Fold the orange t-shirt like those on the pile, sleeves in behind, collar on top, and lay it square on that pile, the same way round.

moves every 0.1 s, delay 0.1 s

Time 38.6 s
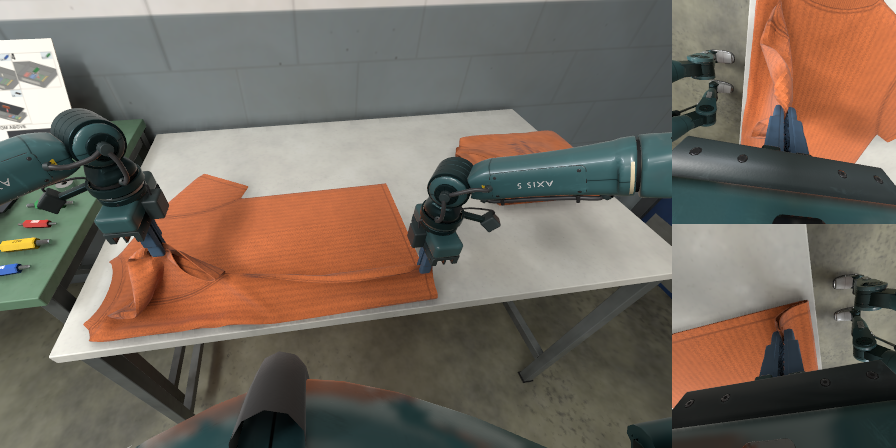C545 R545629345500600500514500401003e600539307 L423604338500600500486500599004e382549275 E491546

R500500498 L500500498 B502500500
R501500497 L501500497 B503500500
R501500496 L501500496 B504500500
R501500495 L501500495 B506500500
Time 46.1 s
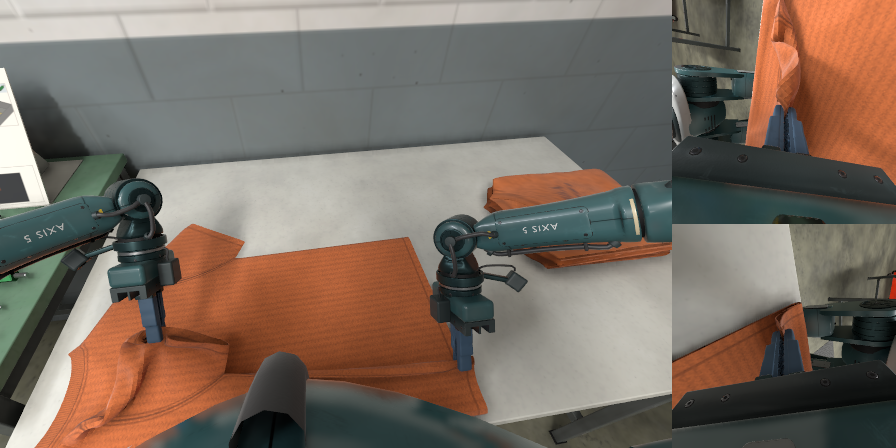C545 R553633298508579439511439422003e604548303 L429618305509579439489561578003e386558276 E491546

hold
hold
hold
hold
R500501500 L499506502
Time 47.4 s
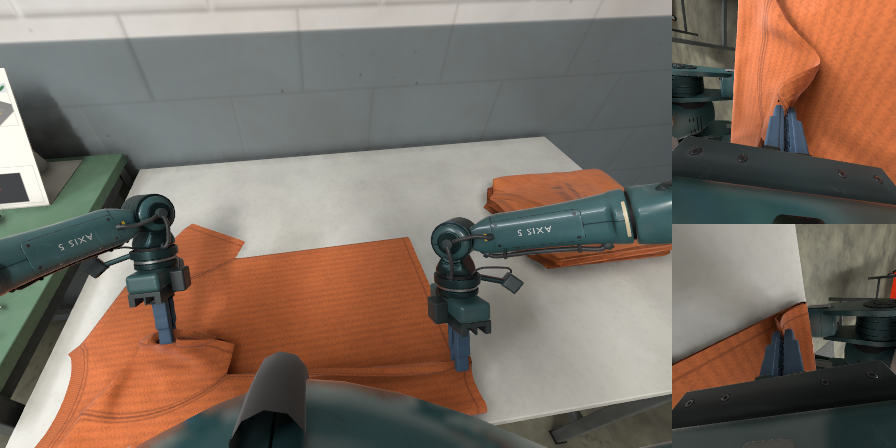C545 R552635299508579439511439422003e602549304 L428629309509579439489562578003e391563279 E491546

R500503501 L499511502
R500503501 L499510503
R500503500500500500510 L499509503501500500510
R500502500500500500505 L499506502500500500505
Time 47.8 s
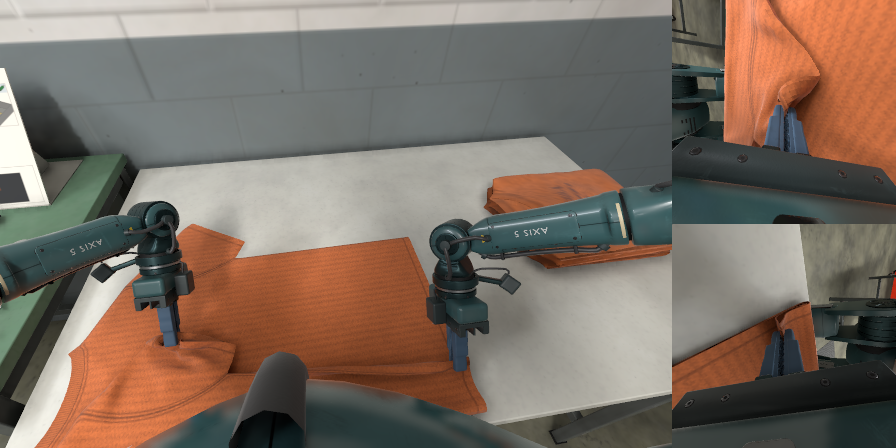C545 R552637299508579439511439422006e602549304 L428634310509579439489562578003e393565280 E491546

R500500501500500500503 L499502501500500500506
hold
hold
hold
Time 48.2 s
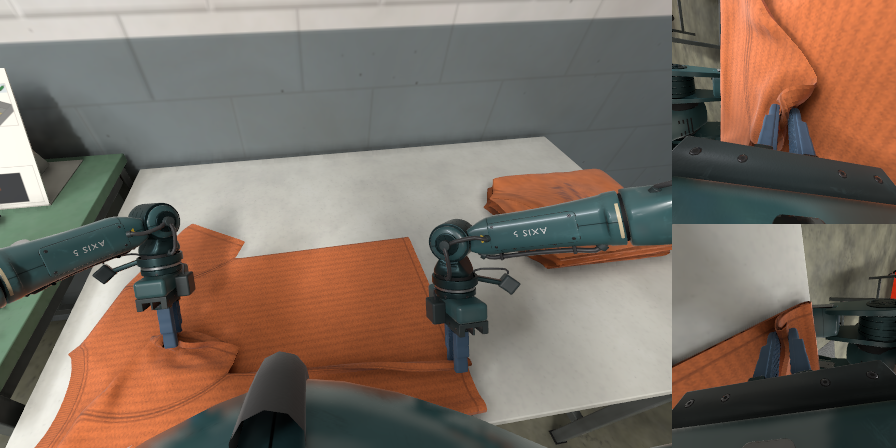C545 R552637299508579439511439422013e602550304 L427635311509579439489562578014e393565281 E491546

R500500501500500500507 L500500500500500500507
L500500501
R499500501500500500507 L500500501500500500507
L500500501
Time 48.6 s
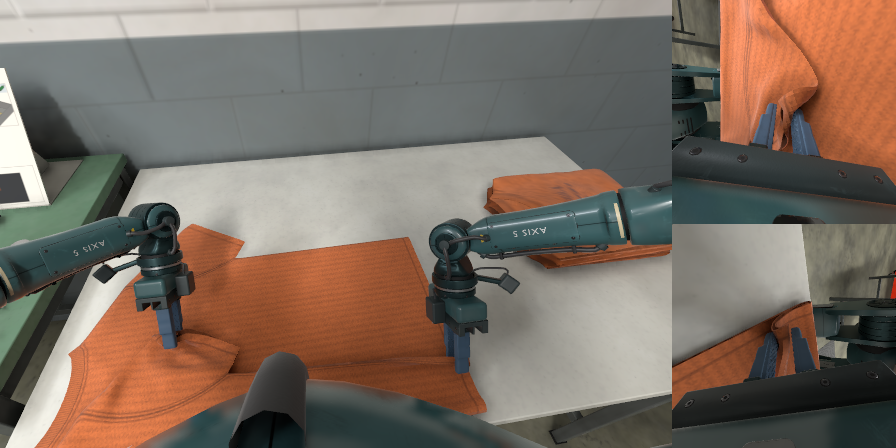C545 R552637300508579439511439422025e601550304 L427635311509579439489562578025e394565281 E491546

R500499500
hold
hold
hold
R499501505504500500500 L500501505504500501500
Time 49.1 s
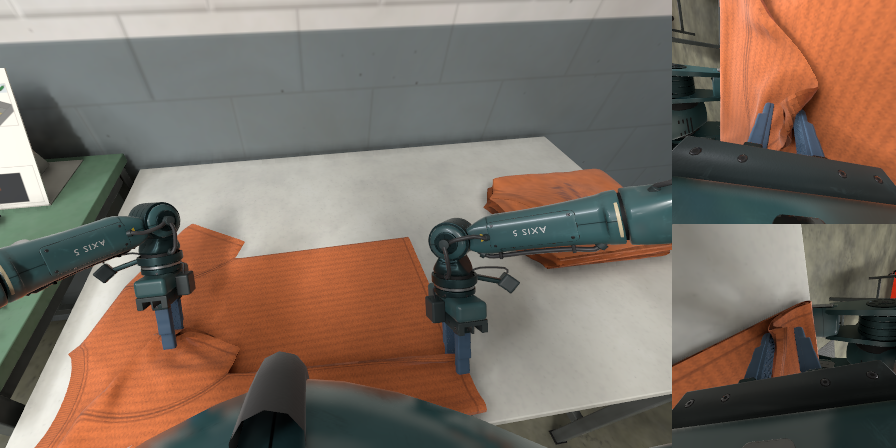C545 R552637300508579439511439422027e601550305 L427635311509579439489562578028e394565281 E491546

R499502509508500501500 L499502509508500501500
R499501510510500502500e504493498 L498502510510500501500
R498501509510500502500e504493498 L498502510510500501500
R498502509510500501500e504494498 L499502510510500501500
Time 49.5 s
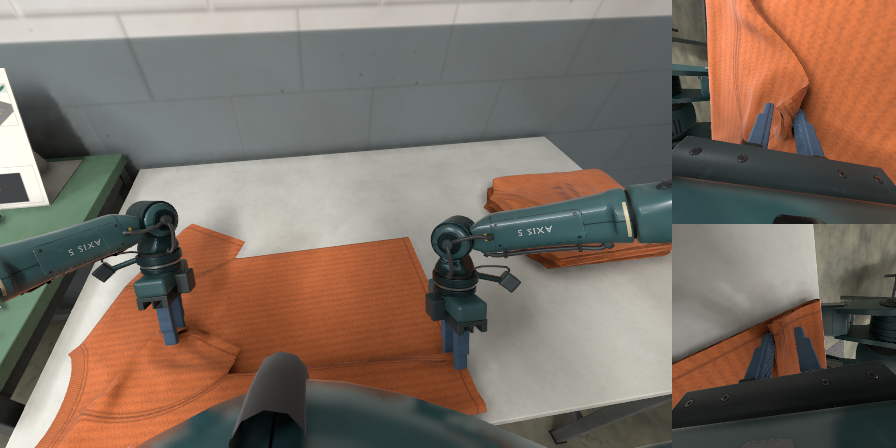C545 R552637303507585447512447416027e603548304 L427636314508584447488554584028e392564280 E491546

R498502510510500501500 L499502511510500502500
R498500513510500502500 L498501512510500502500
R498499514510500502500 L498500513510500501500
R498498515510500502500 L498499514510500501500
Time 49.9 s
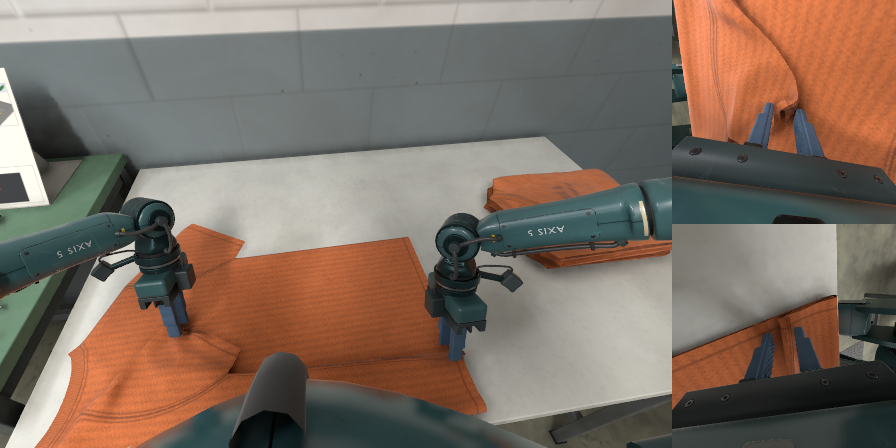C545 R551638307506592460513460409027e604546303 L426636319505592460487540591028e390563278 E491546

R498498515509500501500 L498498514510500501500
R498498515509500501500 L498498514510500501500
R497498516510500502506 L498498513509500502506
R496492522509500502500 L498492512508500502500
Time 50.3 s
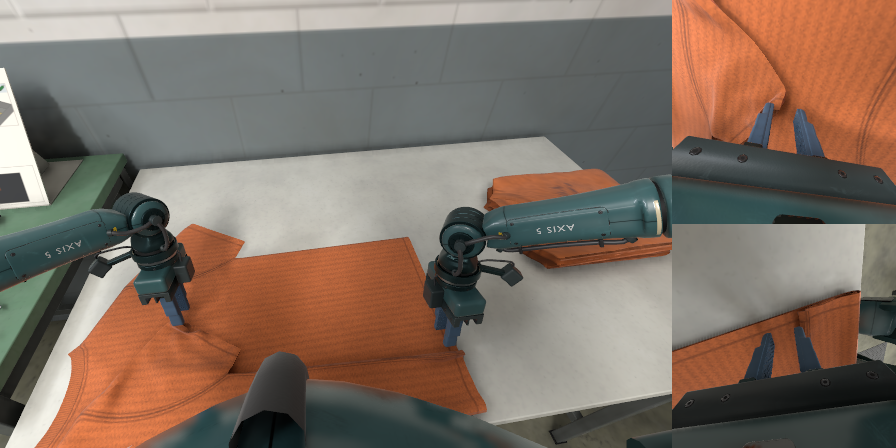C545 R550637314504597474514474404027e606544302 L425636325504597475486526596028e388561277 E491546

R496485528507500501508 L498486512507500501512
R495482530507500501500 L499483511507500500500
R495482530507500501506 L499483511507500501506
R495481531507500501500e495488505 L498483511507500501500
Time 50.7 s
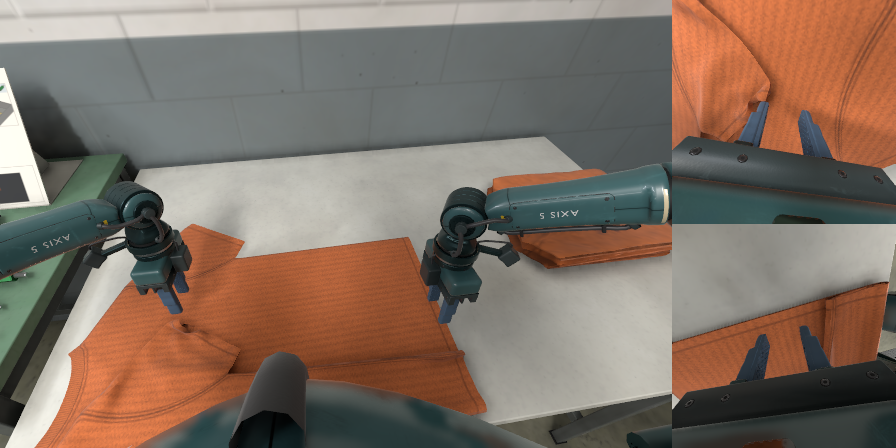C545 R548631325502599486514486402041e606541302 L425630330502599486486514598040e386558276 E491546

R494482531507500501506 L498483511507500501507
R494482531507500501500 L498484510506500501500
R495483528506500501500 L499484510506500501500
R497489517 L500490506
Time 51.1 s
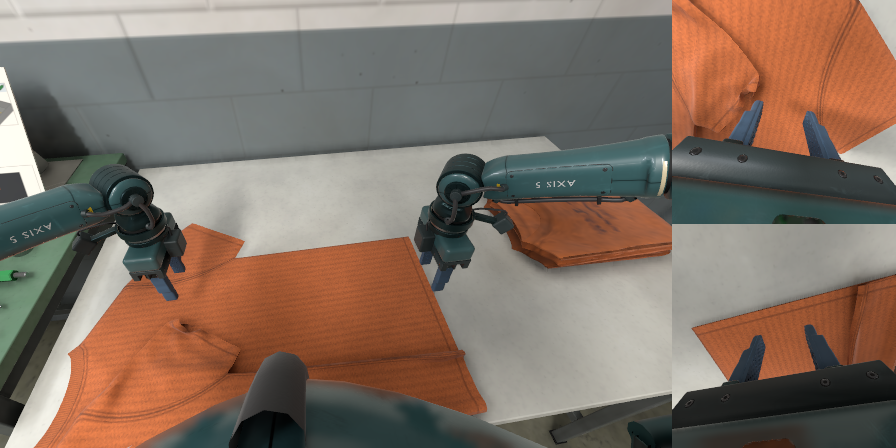C545 R546623339500600497514497401053e604537304 L424623335500600496486504599053e384555275 E491546

L500497502
hold
hold
hold
hold
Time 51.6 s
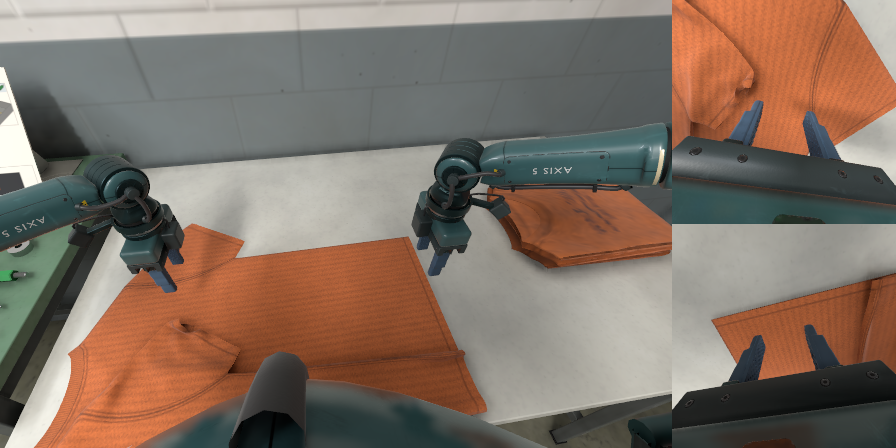C545 R545620343500600499514500401053e603536305 L424620336500600499486501599053e383554275 E491546

B503500500
B511500500
R500501501 B517500500
L500502502500500500500 B514500500
hold
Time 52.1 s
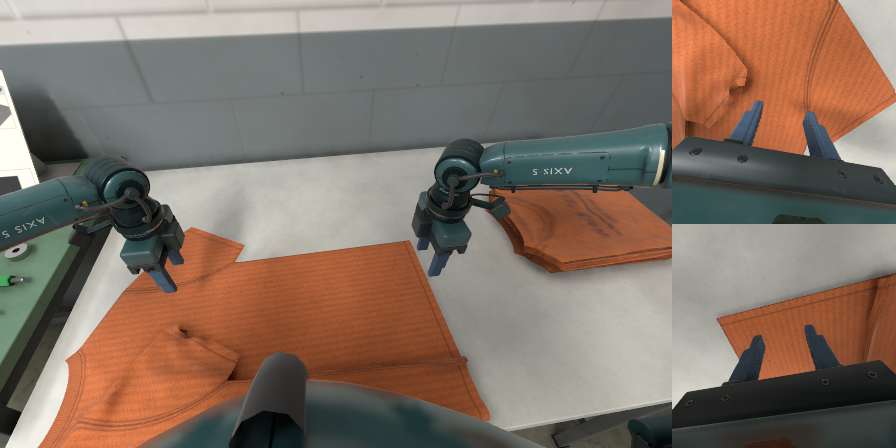C545 R545620343500600500514500401053e603536305 L424620336500600499486501599053e383554275 E491546

R500498498501500500500
L500498498
hold
hold
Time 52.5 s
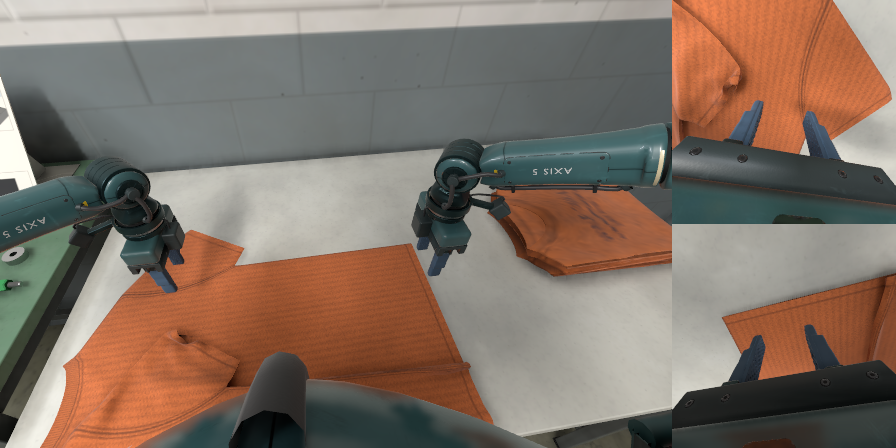C545 R545620344500600500514500401053e603536305 L424620336500600500486500599053e383554275 E491546

hold
hold
R500502500 L500502500
R500509500e500509500 L500509500e500509500
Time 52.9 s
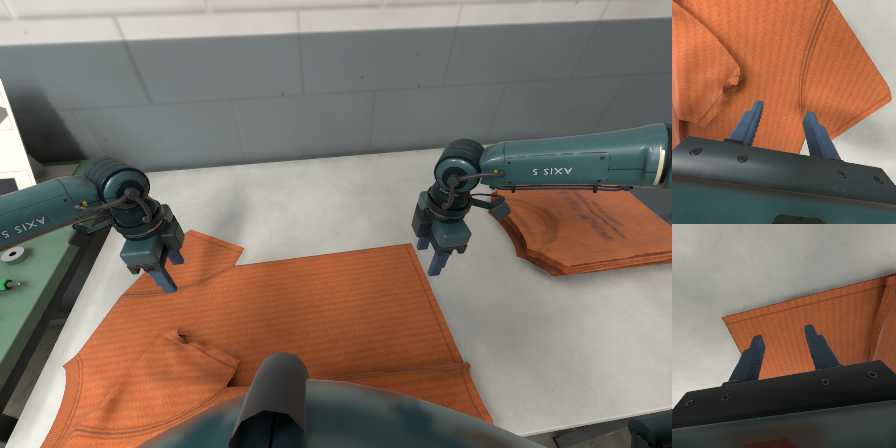C545 R545620343500600500514500401053e603536305 L424620336500600500486500599053e383554275 E491546

R500518500e500518500 L500518500e500518500
R500523500e500522500 L500523500e500522500
R500524500e499522501 L500524500e501522500
R500522500e499520501 L500522500e501520500
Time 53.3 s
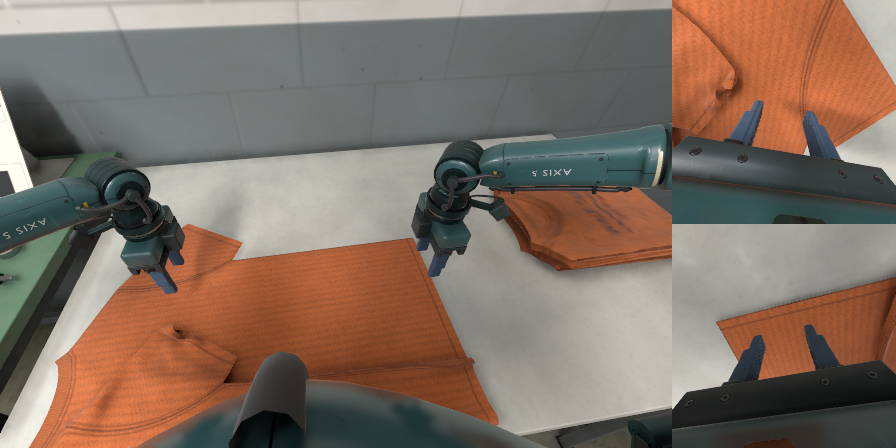C545 R545621343500600500514500401053e603536305 L424621336500600500486500599053e383554275 E491546

R500518500e500518500 L500518500e500517500
R500512500e501515499 L500512500e499515500
Re501508499 Le499509500
hold
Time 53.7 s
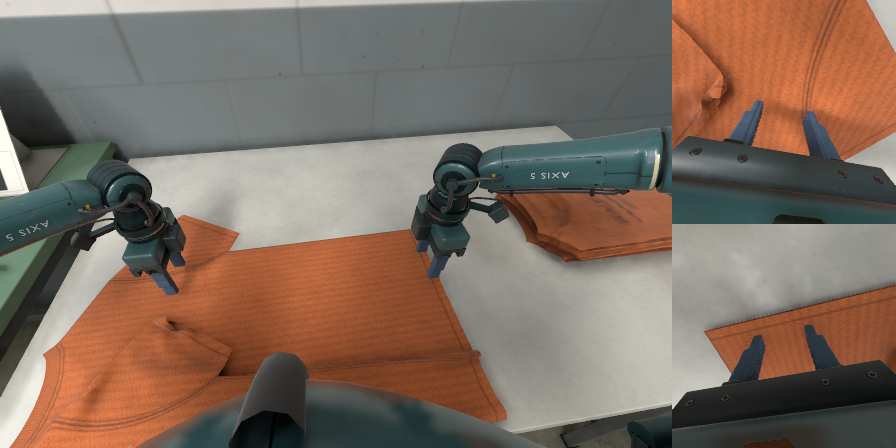C545 R545621343500600500514500401053e603537305 L424621336500600500486500599053e384555275 E491546

hold
hold
hold
R499497506 L497497510500504502500
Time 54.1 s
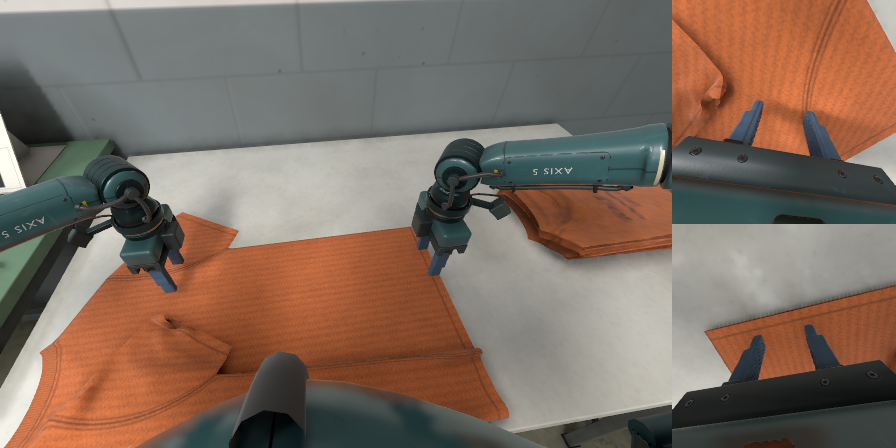C545 R545620343500600500514500401053e603536305 L424620336500600500486500599053e383554275 E491546

R498492513 L494492520501509505500
R497490516 L493490524501511506500
R498491515 L494491523501510506497
R498491515 L494490524501510506497
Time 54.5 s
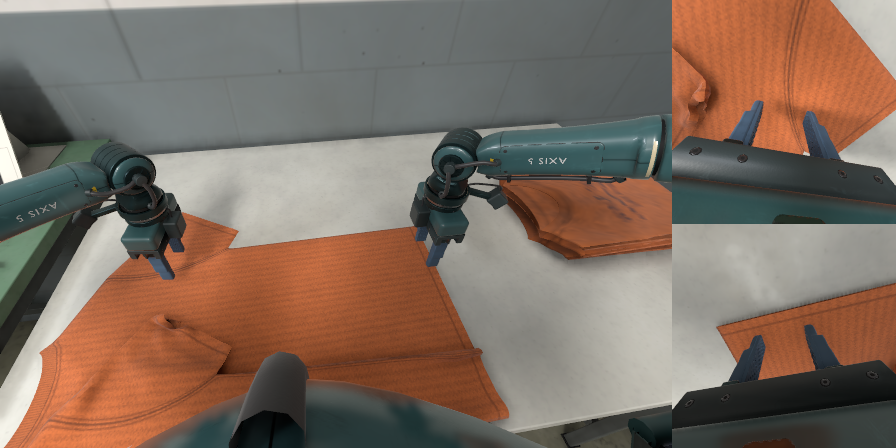C545 R545617348500600500514500401053e601535306 L422618343494600501497499600053e387553279 E491546

R498490515500500500497 L493491524501511506500
R497490515 L493491524501511506500
R497491515 L493491523501510506500
R497491515 L494490523501510506500
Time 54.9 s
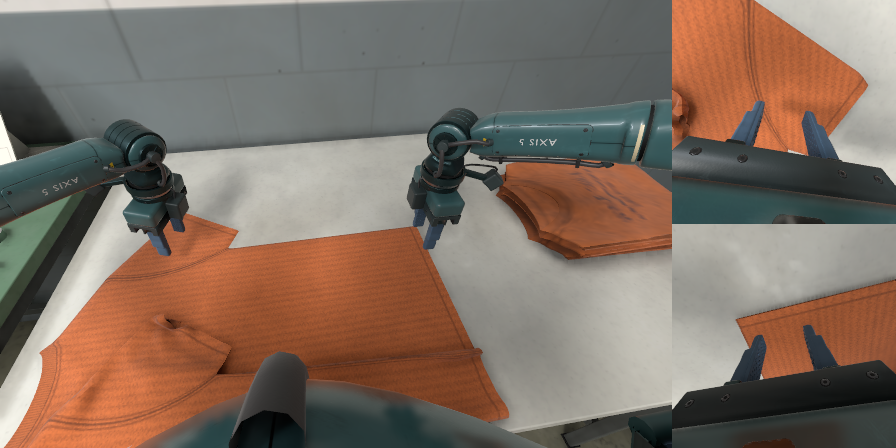C545 R544613354500600500514500401050e598534308 L419613353486599503513498599050e393550286 E491546

R498490516 L494490524501510506500
R498490516 L493490524501510506500
R498491515 L493491523501511506500
R498491515 L494491523502511506500
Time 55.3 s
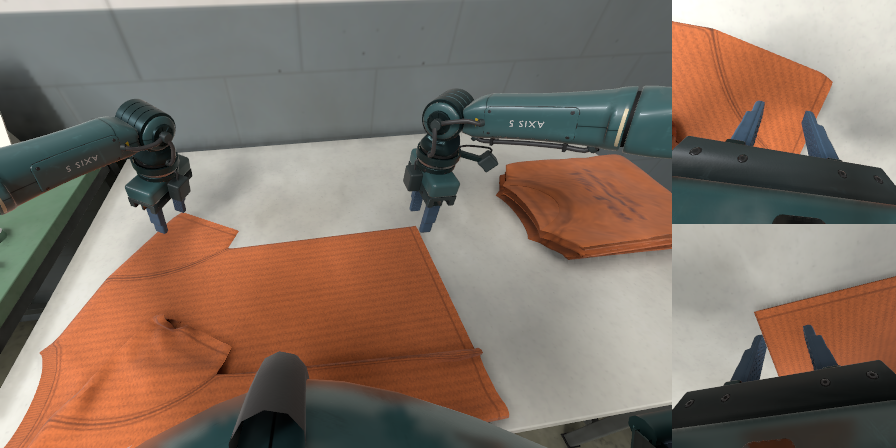C545 R543609361500600500514500401050e594534310 L416609364478597507528499596050e400547291 E491546

R497491514 L494491522502510506500
R498495508 L496494513
L499498505500502501500
L500500501
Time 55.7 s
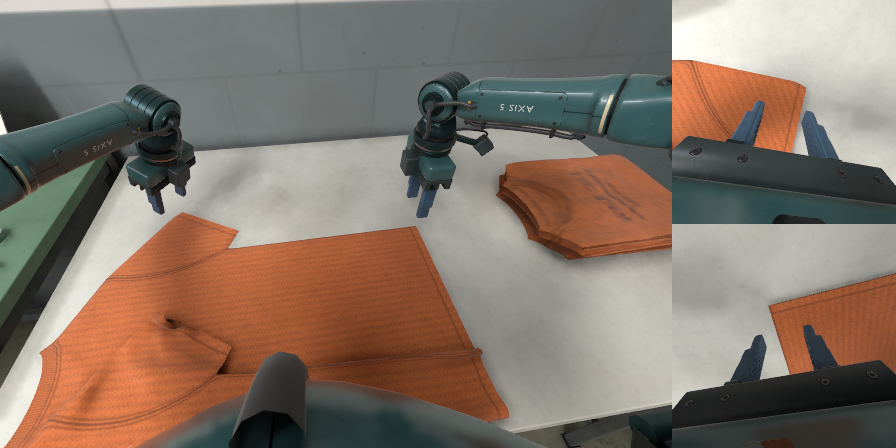C545 R542605367500600500514500401050e591533312 L414606372472595512540500592050e406545295 E491546

hold
R501500500
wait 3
R501500500
hold
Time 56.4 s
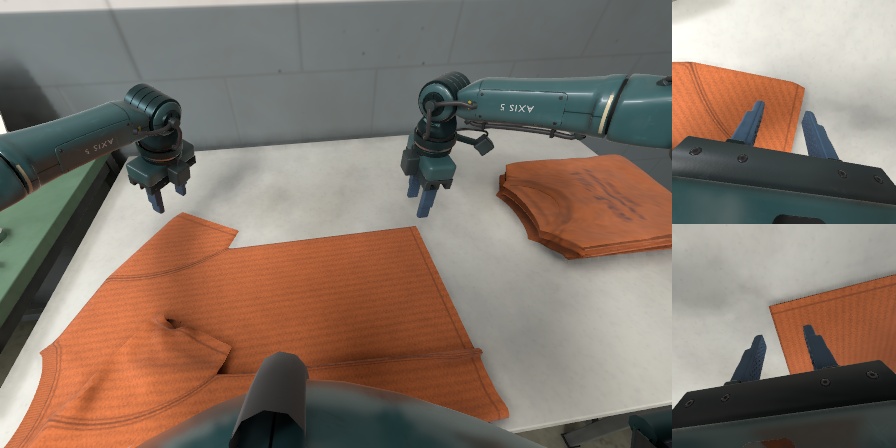C545 R542605367500600500514500401050e591533312 L414606372472595512541500591050e406545295 E491546

hold
hold
R500502500 L500502500
R500509500e499506501 L500509500e500508500
R500518500e498514501 L500518500e500516500
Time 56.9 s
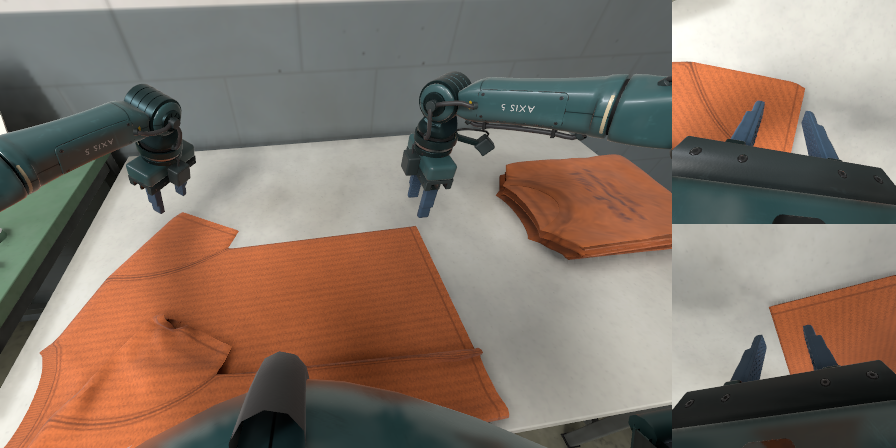C545 R542606367500600500514500401050e591533312 L414606372472595512541500591050e406546295 E491546

R500523501e499521500 L500524500e500522500
R500523501e500523500 L500523500e500523500
R499521500e500521500 L501520500e500521500
R500516499e500519500 L500515500e499518500
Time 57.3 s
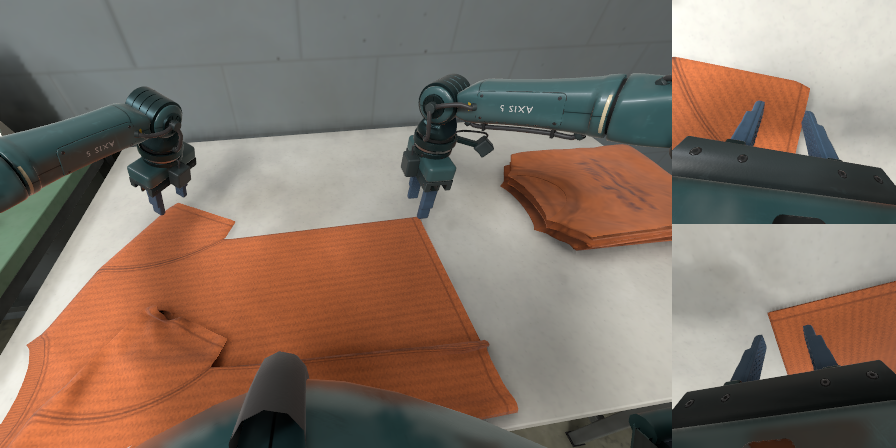C545 R542607367500600500514500401050e590533312 L414607372472595512541500591050e406546295 E491546

R500508500 L500508500
R500501500
hold
hold
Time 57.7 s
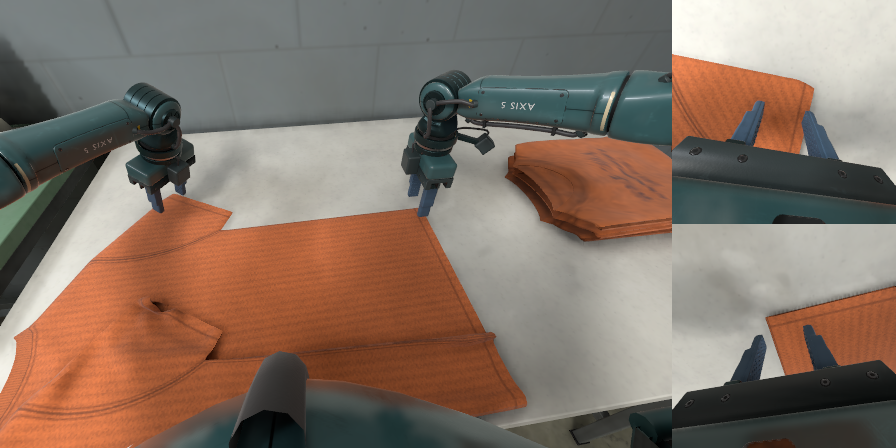C545 R542605367500600500514500401050e591532312 L414605372472595512541500591050e406545295 E491546

hold
R500503500 L499501504
R500505500 L497503508
R500506500 L497504509
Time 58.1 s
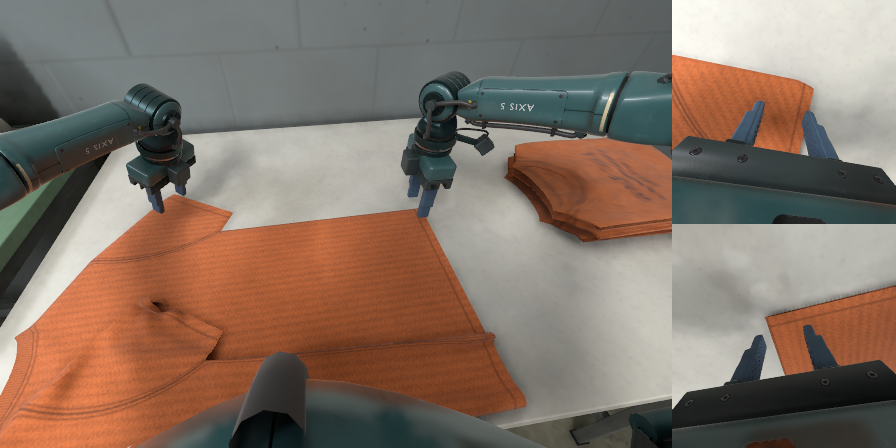C545 R542606367500600500514500401050e591532312 L414606373472595512541500591050e407545296 E491546

R500506500 L497504509
R500506500 L497503509
R500506500 L498503509501500500500
L498502505
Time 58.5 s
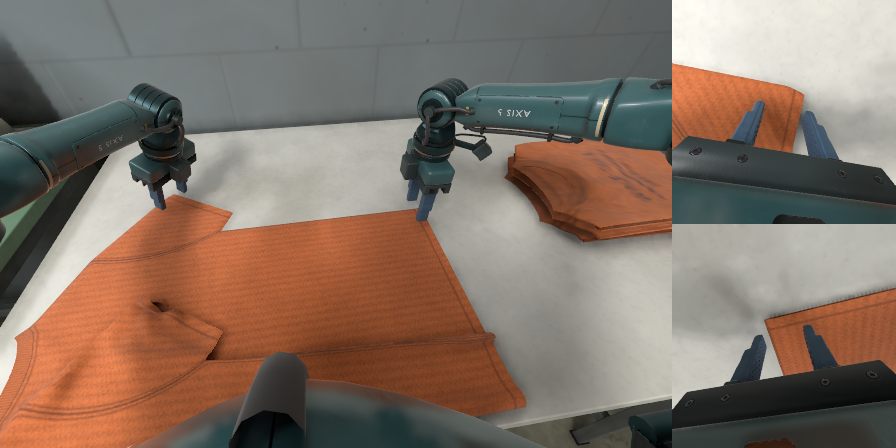C545 R542608367500600500514500401050e590534313 L412607377472595512541500591050e412546298 E491546

R500501500500500499500
hold
hold
R500503500 L500503500
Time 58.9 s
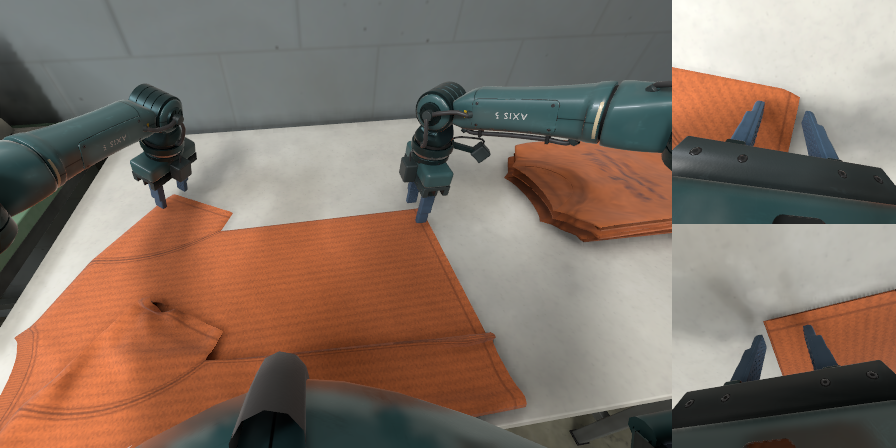C545 R542609367501600500514500401050e590534313 L412608378472595513541500591050e413547298 E491546

R499505500 L500506499
R499507500 L500507499
R500507500 L499506499
R500507500 L499506498
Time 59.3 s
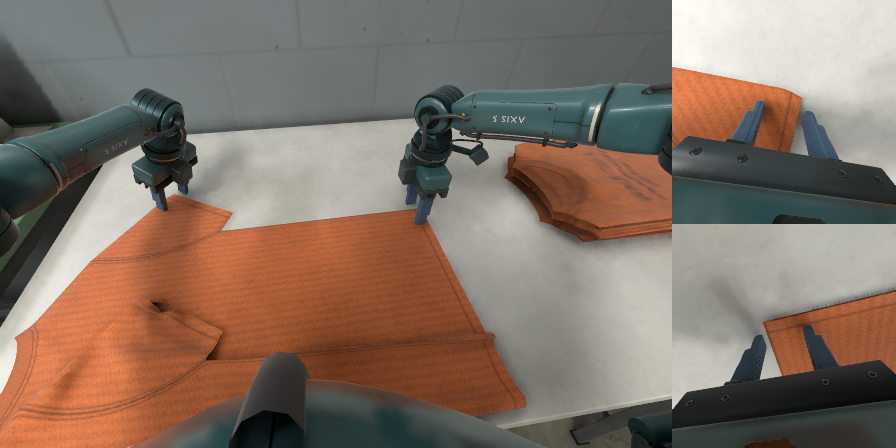C545 R542611367501600500514500401050e589535313 L412610378472595513541500591050e413548298 E491546

R500506501 L500506498
L500505499
R500502500
hold
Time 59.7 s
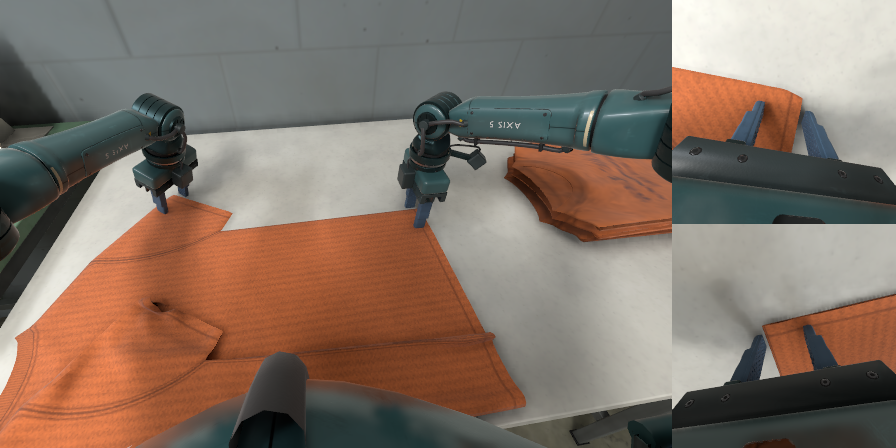C545 R542613367501600500514500401050e589536314 L412611378472595513541499591050e413548298 E491546

hold
L500504499
R500503500500500500495 L500503499500500500495
hold
R500503499500500500492 L499503499500500500493
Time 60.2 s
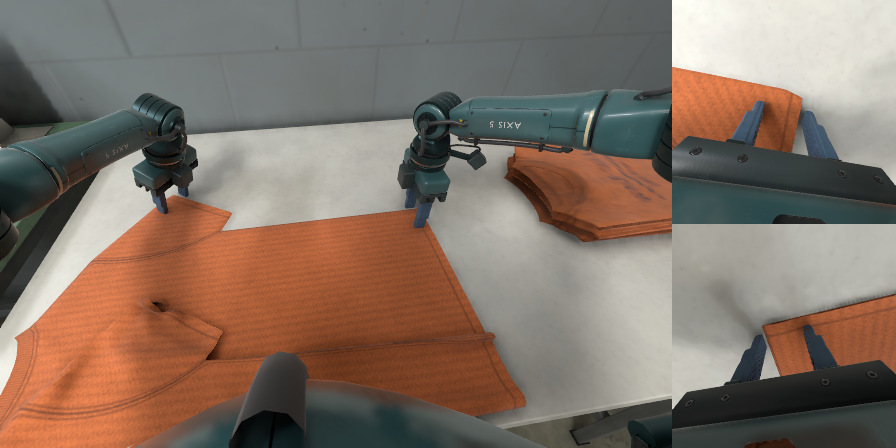C545 R542613367501600500514500401046e589536313 L412611378471595513541500591047e412548298 E491546

R500503499 L499503498
R500503499501500500497 L499503498500500499494
R501503498 L499503498
R501503498500500501496 L500503499500500500497
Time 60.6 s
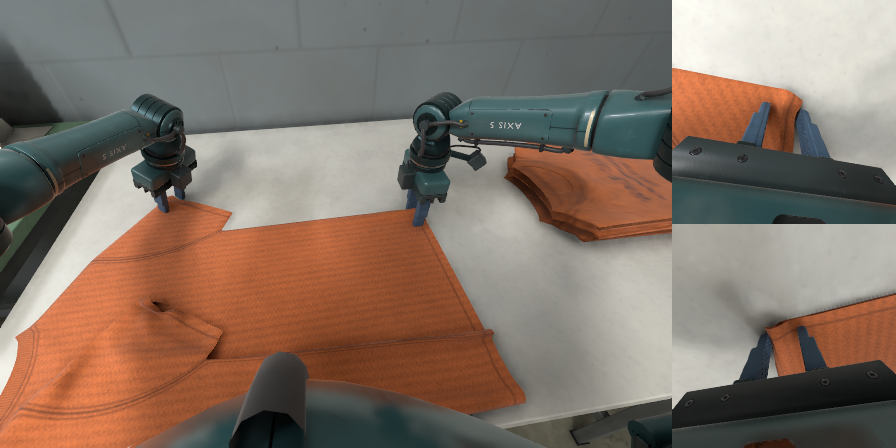C545 R542613366501600500514500401035e589536313 L411611377472595513541500591035e411548298 E491546

R501503498 L499503498
R500503498500500500496 L499503498500499500495
R501503497 L499503498
R501503498500500500496 L499503499500500499496
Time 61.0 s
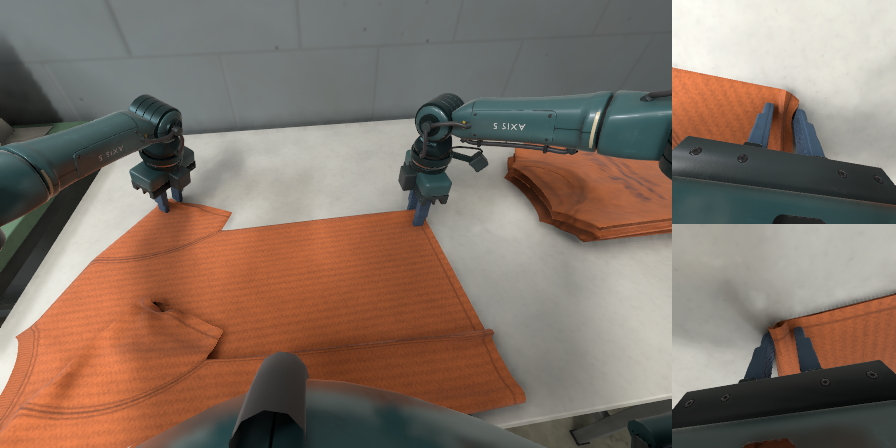C545 R542613365500600500514500401027e590536313 L411611376471595513540500592027e410548297 E491546

R501503498 L499503498
R501503498500500500496 L499503498500500500496
L499503498
R501503498500500500496 L499503498500500500496
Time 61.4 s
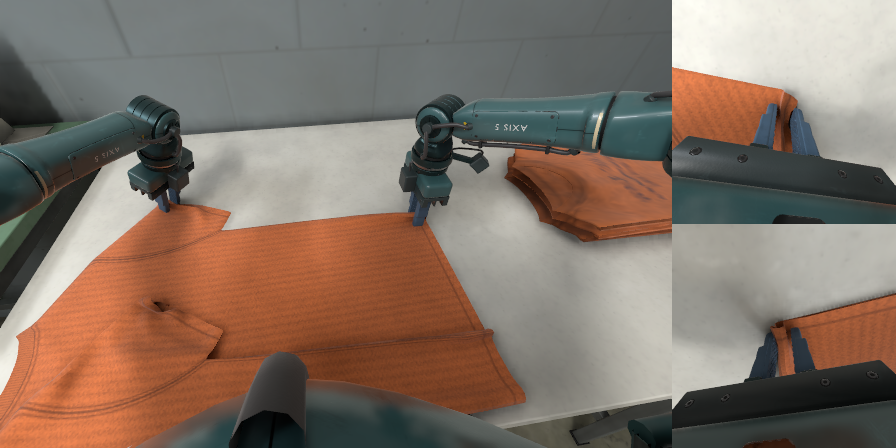C545 R542613365500600500515500401019e591536312 L411611375472595513540500592019e409548296 E491546

hold
R501503498500500500495 L499503499499500500495
R501503497 L499503498
R501503498500500499497 L499503498500500500497
